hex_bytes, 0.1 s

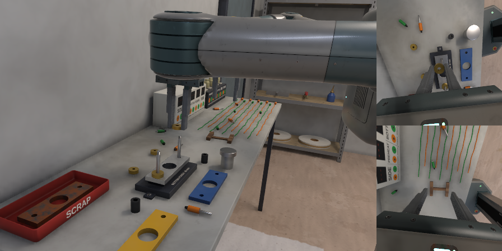R 159 227 1153, 0 100 0, 93 0 -37, 72. L -17 251 822, -1 100 0, 93 0 -37, 31. Base. Camera 1194, 2 29 96, 100 -6 0

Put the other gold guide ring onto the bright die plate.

8008008008008008007087FC805806800800800FFA800800800
